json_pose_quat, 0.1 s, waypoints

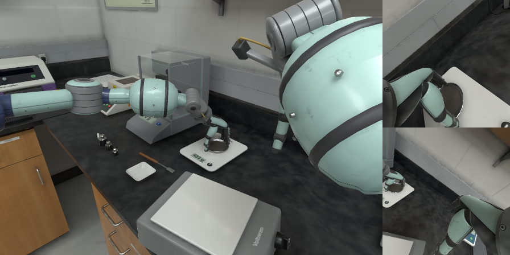R 584 -233 276, 0 0 -100, 100 0 0, 96, tips 15 -12 123, 21 106 124, 4 106 125, -13 107 122. L 763 86 32, 1 1 -100, -98 20 -1, 85, tips 15 1 124, 21 -99 126, 4 -99 125, -12 -95 122. Camera 184 -369 488, 62 63 -47, 72 -69 1
{"right": {"position": [0.584, -0.233, 0.276], "rotation": [0.001, 0.707, 0.707, -0.001], "gripper": 0.096, "thumb": [0.015, -0.012, 0.123], "index": [0.021, 0.106, 0.124], "middle": [0.004, 0.106, 0.125], "ring": [-0.013, 0.107, 0.122]}, "left": {"position": [0.763, 0.086, 0.032], "rotation": [0.008, -0.634, 0.773, 0.000], "gripper": 0.085, "thumb": [0.015, 0.001, 0.124], "index": [0.021, -0.099, 0.126], "middle": [0.004, -0.099, 0.125], "ring": [-0.012, -0.095, 0.122]}}

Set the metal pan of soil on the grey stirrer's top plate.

{"right": {"position": [0.585, -0.232, 0.276]}, "left": {"position": [0.764, 0.087, 0.041], "rotation": [0.006, -0.634, 0.773, -0.001], "gripper": 0.070, "thumb": [0.015, -0.008, 0.125], "index": [0.021, -0.098, 0.126], "middle": [0.004, -0.094, 0.125], "ring": [-0.012, -0.094, 0.122]}}
